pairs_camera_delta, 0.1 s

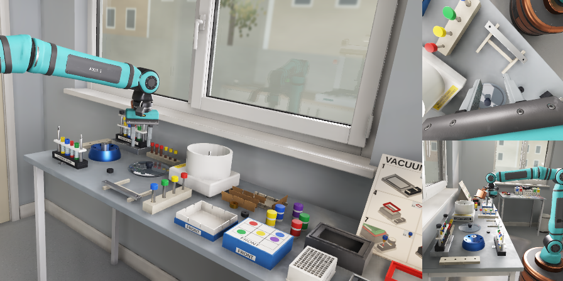R -254 8 1238, -11 96 27, -95 -2 -32, 44. Camera 533, 10 -96 -26

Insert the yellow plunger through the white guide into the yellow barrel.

position x=+72 y=+27 z=-38 rotation rx=-1.0 ry=+5.9 rz=+1.0
